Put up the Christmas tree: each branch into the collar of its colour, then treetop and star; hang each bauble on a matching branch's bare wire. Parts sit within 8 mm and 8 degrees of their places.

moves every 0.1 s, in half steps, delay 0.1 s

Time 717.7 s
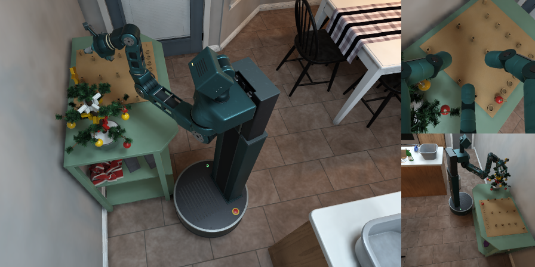C558 R394702479450570551582520554045t500469652i527516653m473515653e445731452

R522588559470524478500
R524588553470526480500
R529590550469528482500
R531592549470532480500
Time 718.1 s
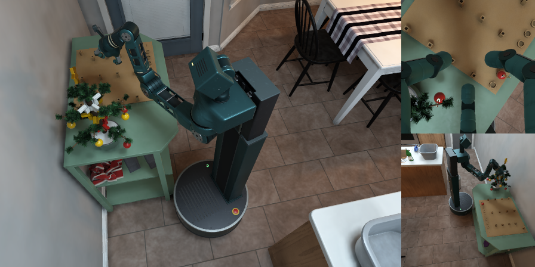C558 R399722492471587541593516533045t500469652i527516653m473515653e449736457

R532592547470534480500
R535592544472536481500
R537592542474538479500
R537592540477538476500
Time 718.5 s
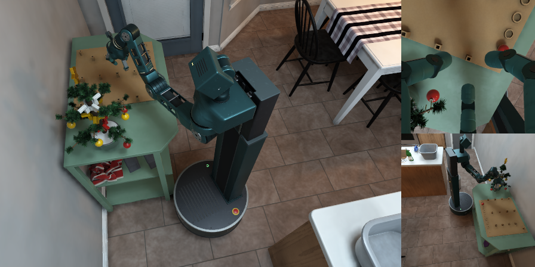C558 R407743502493597523600506506045t500469652i527516653m473515653e454741461

R540592539482540475500
R542592537486540472500
R546590538491538471500
R545586534497534470500
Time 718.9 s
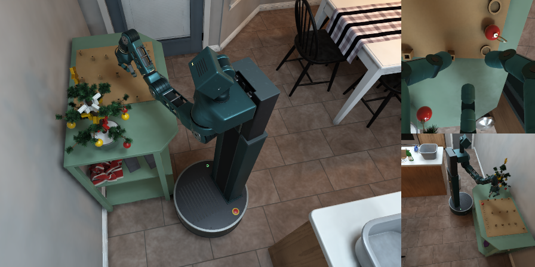C558 R416763510517598506596485476045t500469652i527516653m473515653e457745462

R542580531500530473500
R532560522501520480500
R521538515503512486500
R511518507503506495500
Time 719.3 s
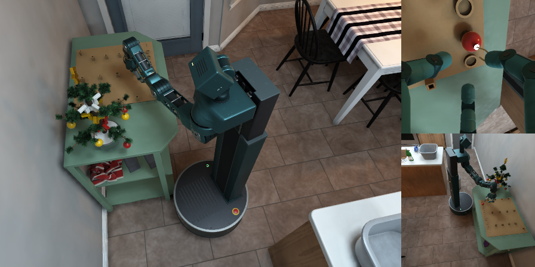C558 R426780516537593498583466456045t500469652i527516653m473515653e458747463

hold
R500500500500500500500
hold
hold
